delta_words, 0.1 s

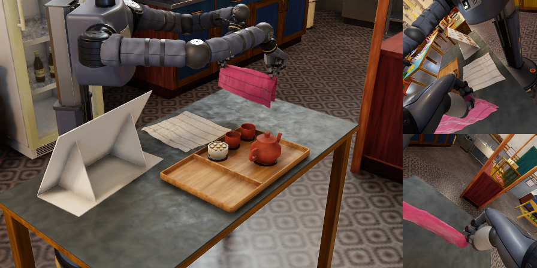R 280 702 1850, -1 100 0, 65 1 76, 0, tips 13 44 123, 24 49 125, 6 56 123, -10 43 56, -22 42 51. L 96 701 1966, 0 100 0, 53 0 85, 0, tips 16 -44 121, 23 -57 124, 5 -55 124, -10 -43 56, -22 -42 51. Base. Camera 1710, 0 46 89, 100 0 0

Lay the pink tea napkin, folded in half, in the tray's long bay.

R up 1 near 3 tipaway 0t504511496i497490495m500498499r500500500l500500500 L up 1 near 1 tipaway 0 open 1t500493497i499504499m500505498r500500500l501501501 B500500441
